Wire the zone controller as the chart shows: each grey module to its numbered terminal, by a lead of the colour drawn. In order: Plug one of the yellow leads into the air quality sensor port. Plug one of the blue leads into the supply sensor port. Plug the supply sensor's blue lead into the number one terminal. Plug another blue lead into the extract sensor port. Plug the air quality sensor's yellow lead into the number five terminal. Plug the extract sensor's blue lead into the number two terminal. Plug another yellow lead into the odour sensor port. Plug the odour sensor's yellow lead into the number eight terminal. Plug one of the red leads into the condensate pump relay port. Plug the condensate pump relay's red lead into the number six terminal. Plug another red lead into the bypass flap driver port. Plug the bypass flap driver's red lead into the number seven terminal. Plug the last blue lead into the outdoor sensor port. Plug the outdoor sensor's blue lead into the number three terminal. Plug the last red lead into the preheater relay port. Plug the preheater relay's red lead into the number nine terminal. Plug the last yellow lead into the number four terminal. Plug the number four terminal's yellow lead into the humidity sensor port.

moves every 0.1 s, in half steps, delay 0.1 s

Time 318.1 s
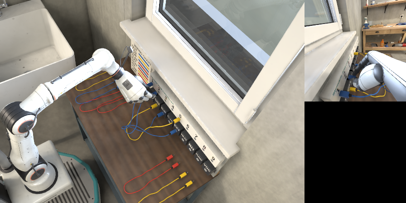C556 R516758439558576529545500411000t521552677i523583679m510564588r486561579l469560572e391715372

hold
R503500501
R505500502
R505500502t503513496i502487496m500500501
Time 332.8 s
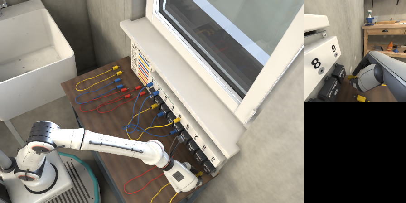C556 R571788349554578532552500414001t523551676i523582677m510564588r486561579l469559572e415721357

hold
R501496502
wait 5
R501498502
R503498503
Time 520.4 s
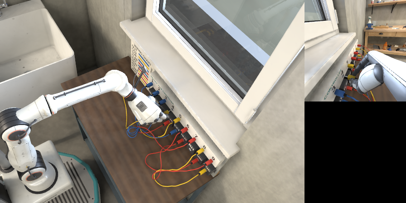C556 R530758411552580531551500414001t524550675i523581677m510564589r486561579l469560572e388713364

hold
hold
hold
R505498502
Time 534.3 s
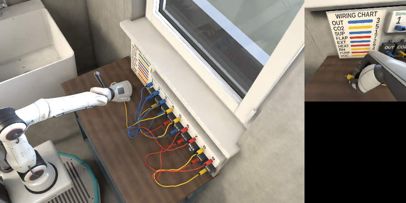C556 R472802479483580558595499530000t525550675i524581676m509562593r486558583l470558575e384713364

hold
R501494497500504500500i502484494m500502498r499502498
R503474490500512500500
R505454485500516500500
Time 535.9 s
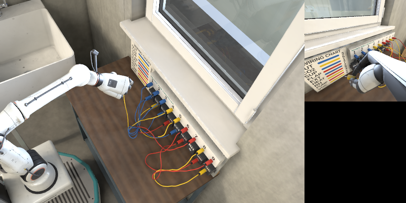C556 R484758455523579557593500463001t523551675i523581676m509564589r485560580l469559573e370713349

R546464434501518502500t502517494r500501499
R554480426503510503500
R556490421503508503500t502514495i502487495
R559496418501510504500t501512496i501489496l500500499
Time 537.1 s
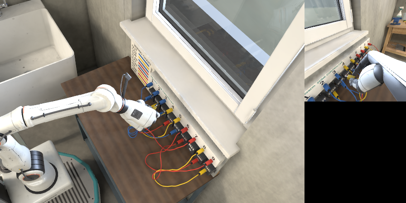C556 R519750405529578555581510443001t524551676i523582677m509564589r486561579l469559572e374713357

R558496422503510501500t501517494i503482493
R558496422501510502500t501518494
R557498423501510502500
R552510429503512503500t501514495i502486495
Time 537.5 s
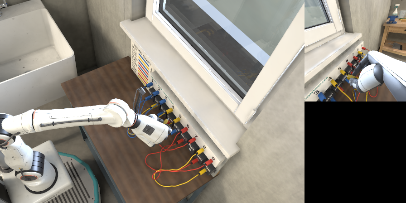C556 R532750388531578555578513438000t524551676i523581677m509564589r486561579l469559572e384713358

R547524442503514503500t501511496i502488496m500500499
R536550465501520502500t500509497i501490497
R522574485501526502500t500509497i501492497
R515590499501528504500t501511497i502489496
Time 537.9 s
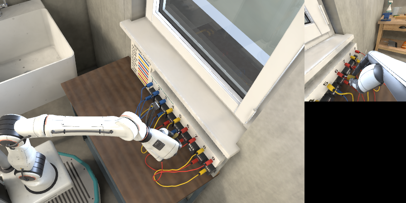C556 R541758377535577553569517430001t524550676i523582677m509564588r486561579l469559572e390713358

R513594501501528504500t501513496i502487495m500500501
R515590501501526502500t501516495i503485495
R519580493501522502500t499519494i503483494
R524566485499514503500t499516495i502485495
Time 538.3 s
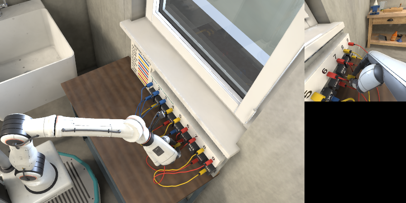C556 R546777376543577547554520418001t524551676i523581677m509564589r486561579l469559572e396714360

R530550478t499514496i502487496
R533532485t500512496i502489496
R532518501t499510497i501490497m500500499
R520508507t499511497i501489497
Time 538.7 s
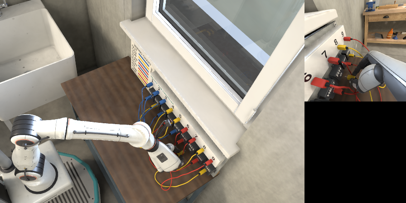C556 R553787372543578545551520416001t523551676i523582677m509564589r486561579l469559572e404716360

Rt499510497i501490497
R500498500t500512497i502489497
Rt500511497i502490497m500500501
Rt500514496i502487496
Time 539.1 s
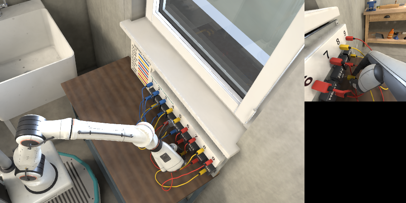C556 R554788373544578545551520416001t523550676i523582678m509564588r486561579l469559572e405717360

Rt500515495i502486495
Rt500509498i501492498
hold
hold
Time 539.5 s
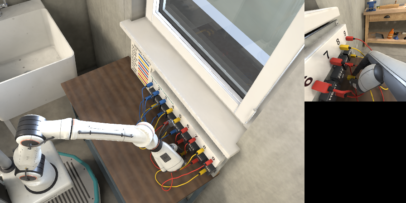C556 R554788373544578545551520416001t522550676i523582678m510564589r486561579l469559572e405717360

Rt500511497i502490497
Rt500513496i502487496
Rt500510497i501490497
hold
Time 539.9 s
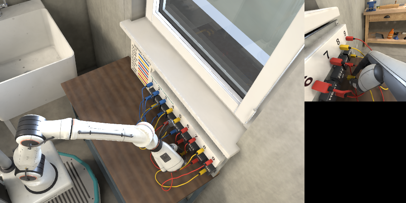C556 R554788373544578545551520416001t522550676i523582678m509564589r486561579l469559572e405717360

R503498501502504499500
R506498504503508497500
R507498506501508497500t500512497i502489497
Rt500513496i502488496
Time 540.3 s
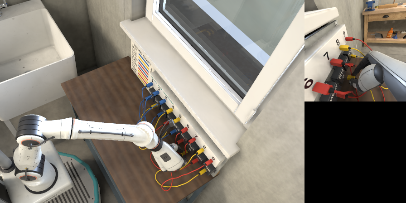C556 R555788374546577544548520415001t522550676i523582678m510564589r486561579l469559572e406717361

Rt500512496i502489496
Rt500513496i502487496
Rt500511497i501490497
hold
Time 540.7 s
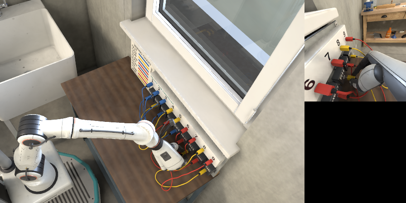C556 R556788374547577544547520414001t522550676i523581678m509564589r486561579l469559572e406717361

hold
R501498502
R503500503
R506500504
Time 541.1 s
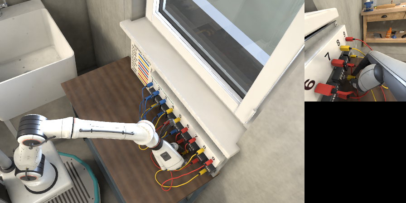C556 R556787374547577544547520414001t522550677i523582678m509564589r486561579l469559572e406717361

Rt500512497i502489497
R503500503t500511497i502490497
R503500503
R504500505t501514496i502487496
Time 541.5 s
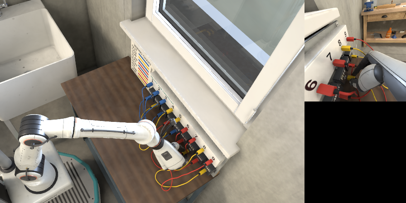C556 R557787375547577544547520414001t522550677i523582678m509564589r486561579l469559572e407718361

R504500505t501516495i502485495
R504502505t501518494i502483494
R505502507t501520493i503481493
Rt502522493i504479492
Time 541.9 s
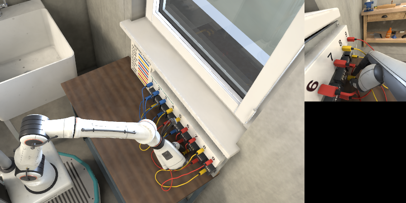C556 R558787375547577543547520414000t521551676i523581678m509564589r486561579l469559572e408718361

Rt503523492i504478491
hold
Rt502523492
hold
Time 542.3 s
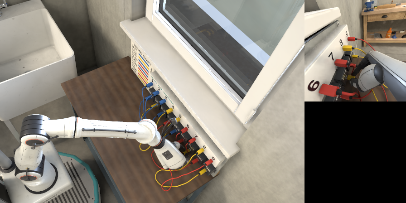C556 R558788375547577543547520414000t522551676i523581678m510564589r486561579l469559572e408718362

hold
R501500502t501520493i503481493
R498500501t502518494i503482494
Rt501512496i502488496m500500503r500499502l501499502
Rt500502499i500499499m500499506r500497509l501497507
R500500500t499494500i499506500m499496511r500499509l502496509
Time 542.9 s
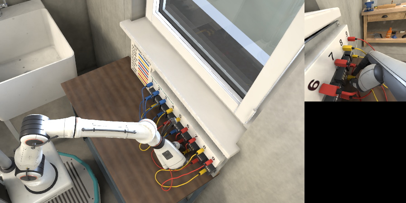C556 R558788375547577543547520414001t522550677i523581678m510564591r486560581l469558573e408718362

Rt499494500i499507500m499498512r500498510l501498509
Rt499494500i499507500r500499507
Rt500497500m500501505
Rt501500500i500501500l500500501
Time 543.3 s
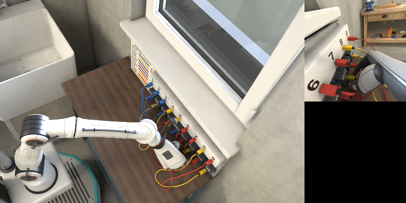C556 R558788375547577544547520414010t521544676i522589678m509561604r486558593l470555584e408718362

R495498498i500499500
R484506491503494497500t500501500
R473512485504490494500
R480508486502492495500
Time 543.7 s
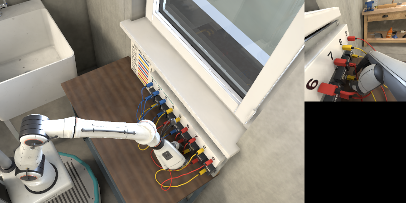C556 R556789375546576546550521416010t521544677i522589678m509561605r486558594l469555584e404717360

R492500495
hold
Rt500502500i500499500
Rt500505500i500497500
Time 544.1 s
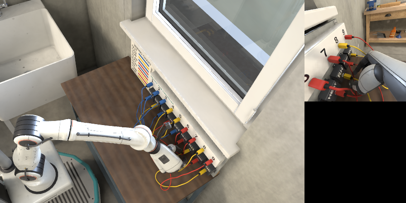C556 R554790374547575547552520417008t521545677i522588678m509561605r486558594l469555584e403716360

hold
Rt500504500i500496500
Rt500504500i500496500
Rt500504500i500496500
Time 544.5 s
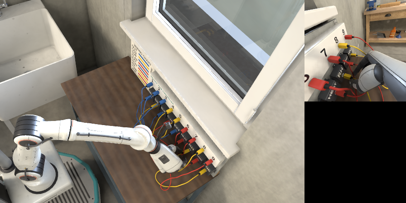C556 R554790374547575547552520417001t521550677i522584678m509561605r486558594l469555584e403716360

Rt500499500i501496500
Ri501496500
Ri500496500
Ri500496500
